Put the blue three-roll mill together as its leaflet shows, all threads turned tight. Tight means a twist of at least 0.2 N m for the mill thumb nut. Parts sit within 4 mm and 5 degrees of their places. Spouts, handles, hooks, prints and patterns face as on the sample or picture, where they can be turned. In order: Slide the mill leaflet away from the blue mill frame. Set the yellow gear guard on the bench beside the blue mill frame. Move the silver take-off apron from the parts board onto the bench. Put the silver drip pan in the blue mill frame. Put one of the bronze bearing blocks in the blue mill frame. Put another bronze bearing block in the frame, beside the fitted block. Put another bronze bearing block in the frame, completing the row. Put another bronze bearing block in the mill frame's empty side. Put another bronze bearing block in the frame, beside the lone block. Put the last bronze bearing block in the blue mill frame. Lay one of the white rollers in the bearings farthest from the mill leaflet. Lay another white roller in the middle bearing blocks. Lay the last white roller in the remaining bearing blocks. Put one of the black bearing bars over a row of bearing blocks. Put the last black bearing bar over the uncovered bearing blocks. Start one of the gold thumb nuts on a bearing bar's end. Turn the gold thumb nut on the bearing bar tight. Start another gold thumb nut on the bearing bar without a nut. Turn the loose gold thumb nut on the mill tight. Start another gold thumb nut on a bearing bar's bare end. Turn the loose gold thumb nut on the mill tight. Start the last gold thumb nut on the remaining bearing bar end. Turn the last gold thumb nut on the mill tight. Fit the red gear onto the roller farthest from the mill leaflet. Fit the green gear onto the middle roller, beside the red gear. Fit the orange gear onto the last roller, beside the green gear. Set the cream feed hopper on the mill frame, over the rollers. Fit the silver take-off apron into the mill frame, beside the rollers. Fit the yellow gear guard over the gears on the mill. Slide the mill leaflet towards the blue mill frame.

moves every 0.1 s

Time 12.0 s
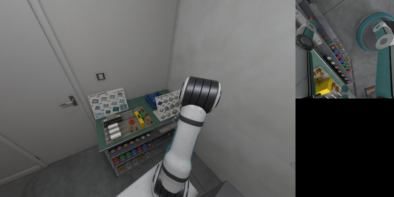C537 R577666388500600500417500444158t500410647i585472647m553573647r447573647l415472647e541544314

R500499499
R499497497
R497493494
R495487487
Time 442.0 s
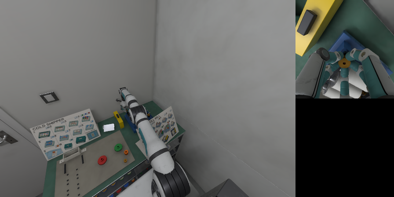C537 R442691448500600500597500523020t500482646i516495645m510514646r489515646l483494646e487612357

R502498498501552500500
R502498498500552500500
R502498499500552500500
R502498499500552500500i488506493m490486490r507485491l516506490
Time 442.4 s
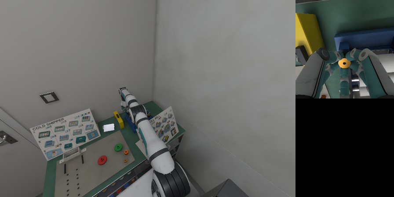C537 R443691448500600500584500446020t500482646i516495645m510514646r489514646l483494646e487611357

R502498498500538500500t500506497i494503497m496493496r504493496l508503496
R501498498500516500500t500499500i500499500m501500500r501500500l501500500
Ri501500500r500501500l500499500
R501499498500500500500t500499500i501500500m500501500l500499500
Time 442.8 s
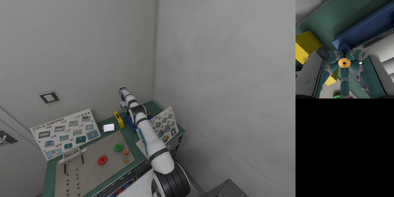C537 R442690448500600500561500421024t500480647i518494646m511516647r488516646l481493647e487611357

Ri501500499m500500499r499500499l500500499
Rt500499499i502500499m501501499r499501499l499500499
Rt500495500i506499500m503505500r496504500l494498499
Rt500493500m504505501r496505501l493498500
Rt500495500r498503500l495499500
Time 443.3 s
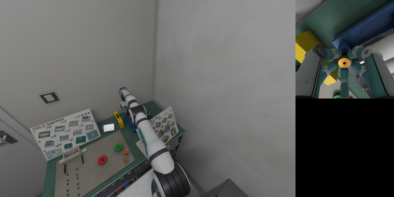C537 R442691448500600500562500421034t500474646i523493646m514520647r485520646l476492646e487611357

Rt500498500i503499501m502502500r499502500
R502498499
Rr500501501
R501498499500491500500
R501498499500476500500
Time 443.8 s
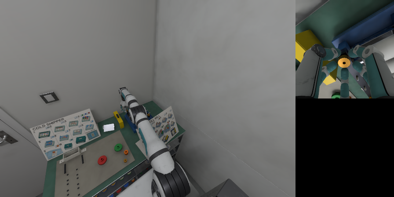C537 R443690448500600500566500425036t500474646i525492646m515521646r485521647l475492646e487612357

R501499498500463500500
R501499498500454501500
R501499499500450501500
R502499499500448500500
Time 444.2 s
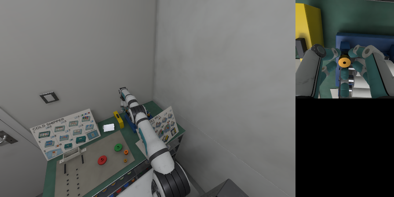C537 R442690448500600500598500481036t500474646i525492646m515521646r485521647l475492646e487611357

R502499498500448500500
R501499498500448500500
R501499499500448500500
R501499499500449500500
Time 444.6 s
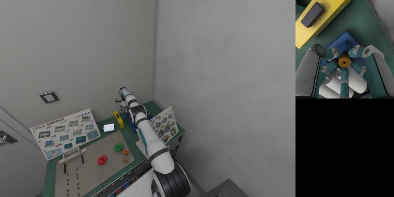C537 R442690448500600500582500558036t500474646i525492646m515521646r485521647l475492646e487611357

R501499498500449500500
R501498498500448500500
R502498499500448500500
R502499499500449500500
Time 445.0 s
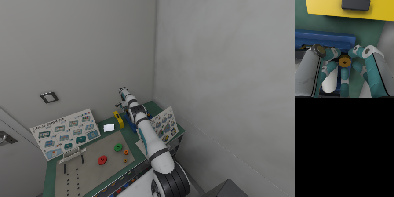C537 R443690448500600500516500599036t500474646i525492646m515521646r485521647l475492646e487610357

R501499498500449500500
R501499498500448500500
R501499499500448500500
R501499499500448500500
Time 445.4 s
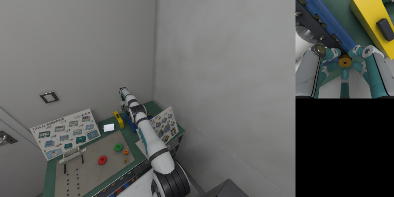C537 R442690448500600500441500581036t500474646i525492646m515521646r485521647l475492646e487610357

R501499499500448500500
R501499499500449500500
R502499498500449500500
R502499498500448500500
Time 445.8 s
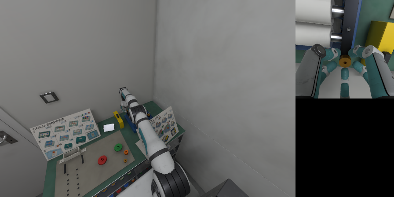C537 R443690448500600500401500514036t500474646i525492646m515521646r485521647l475492646e487610357

R501498499500448500500
R501499499500448500500
R501499498500449500500
R501499498500449500500
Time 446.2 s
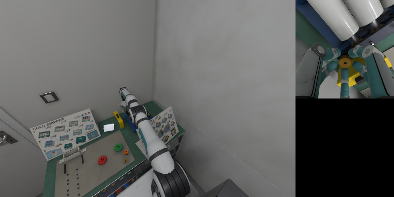C537 R443690448500600500421500439036t500474646i525492646m515521646r485521647l475492646e487611357

R501499499500448500500
R501500499500458500500
R501500499501479500500
hold
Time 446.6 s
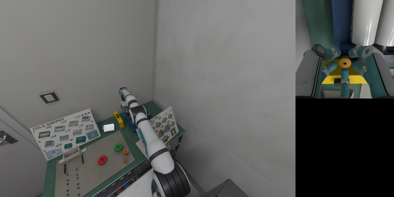C537 R442691448500600500467500406036t500474646i525492646m515521646r485521647l475492646e487611357

hold
Rt500502500i498500500m498498500r502497499l502501500
Rt500506500i494502500m496495500r504494499l505502500
Rt500509500i491503500m495492500r503495500l508503500
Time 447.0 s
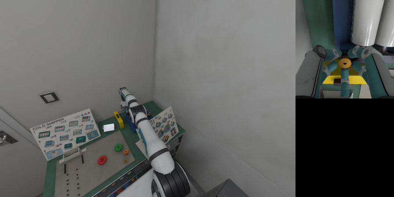C537 R442691448500600500467500406029t500477646i522493647m513518647r487518646l478493646e487611357

Rt500505500i496501500m497496500r503496500l506502500
Rt500504500i495501500m497496500r503496500l504501500
Ri499500499m499499499r501499499
Rt500504498i492503496m495493496r504494496l506502497
Rt500509495i486505492m491488492r508489492l513504493
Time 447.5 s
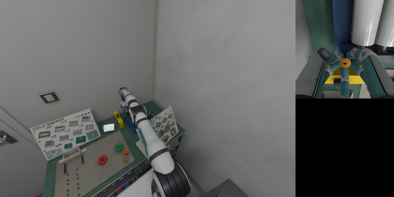C537 R442691448500600500467500406021t500482646i518494646m511515647r488516646l482494646e487611357

Rt500512493i482506489m488484489r511485489l517506489
Ri483506490m489485489r511486490
Rl516505490
Rr511487491l516504491
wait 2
R502498498500513500500
R502498498500528500500
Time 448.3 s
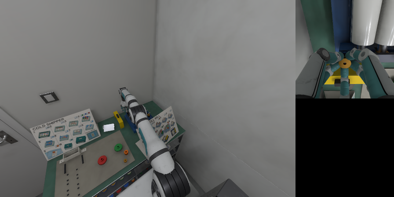C537 R443691448500600500460500409019t500483645i516494646m510514646r489515646l483495646e487611357

R501498499500540500500
R501498499500548500500
R502498499500551500500
R502498499500552501500i484508491
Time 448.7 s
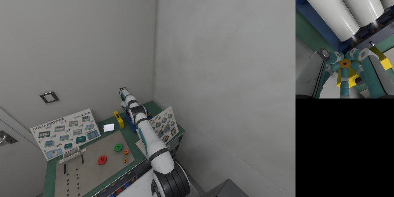C537 R443691448501600500411500455019t500483645i516494646m511514646r489515645l483495646e487612357

R501498499501552500500
R501498499501552500500
R501498498500552500500i484510490m487487490r509487492l516502491
R501498499500552501500
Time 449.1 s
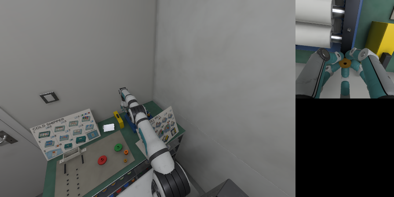C537 R442691448500600500405500533019t500483645i517493646m512513646r490515645l483496646e487611357

R501498499500552500500
R501498499500553500500
R501498499501553500500i484511490m485488490r507486492l517500491
R501498499501552500500
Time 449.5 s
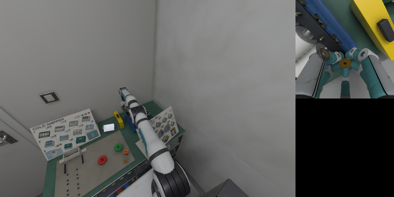C537 R442691448500600500458500591019t500483645i517492646m512513646r491515646l483496646e487611357

R501498499501552500500
R502498499500553500500i484512489m484489490r506486492l517498491
R502498499500553501500
R501498500501553500500i484513489m482490489r504485492l518497490
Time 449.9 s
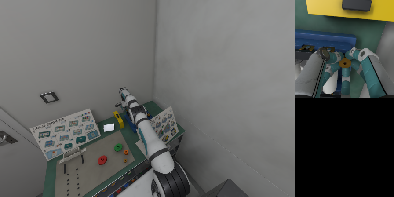C537 R442691448500600500535500594019t500483646i516493646m514512646r493516646l483496646e487611357

R502498500501553500500i485513489m481492489r502484492
R502498500501549500500i487513490m480493489r501482491
R503498499500531500500i489514491m479496490r500480491l519498490
Ri491515492m478497491r498480491l520496490
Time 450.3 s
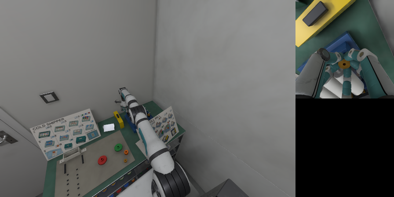C537 R442691448500600500585500553019t500484645i513492645m514509645r495518645l482497646e487612357

R504497498500503500500r497479491l520494490
hold
Ri492516493r496478491l521493490
Rt501508496i492508494m485495493r501485493l515499493
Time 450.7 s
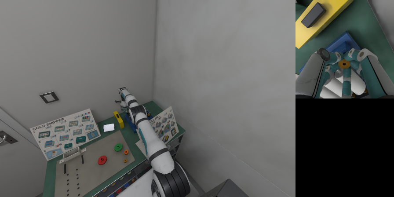C537 R442691448500600500585500552019t500484645i514493645m514509645r494518645l482496646e487611357

Rt500503499i498504498m495499498r500495498l506499498
Rt500500499i500500499m500501500r500501500l500501500
Rt500499500i501500500l499500500
Rm499502500r498500500l499499500
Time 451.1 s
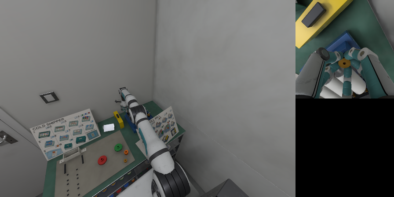C537 R442691448500600500586500551022t500481646i515491646m517510646r495519646l480497646e487611357

Rt500500499i500501500r498501500l499499500
Rt500498499i502501499m500503499r498502500l497498499
Rt500495500i507501500m502508500r495503501l495497500
Rt500493500i509502500m501510500r494502501
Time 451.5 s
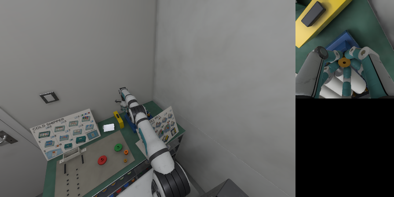C537 R443690448500600500586500551027t500479646i518491645m516513645r492520646l478495646e487611357

Rt500495501i509502501m500508501r494501501l497498501
Ri504500501m499504501r496500500l499498501
Ri501500501r497500500
Rl500499500
Rm499500500
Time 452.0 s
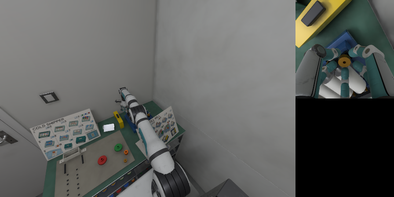C537 R443690448500600500586500551036t500474647i525492647m516521646r485521647l475492647e487611357

Rt500502500i498500500r500498500l502501500
Rt500505500i495501500m497497500r503495500l505502500
Rt500508500i492502500m495494500r505493500l509503500
Rt500505500i495502500m494492500r503496500l505501500
Rt500505500i494502500m497496500r503496500l506502500
